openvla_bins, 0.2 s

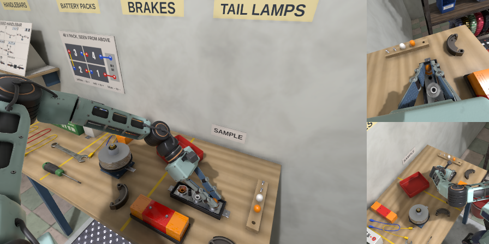R 97 250 634, 65 76 8, -48 49 -73, 20. Camera 608, -1 -84 -55

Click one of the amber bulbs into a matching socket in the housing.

127 134 131 128 128 128 0
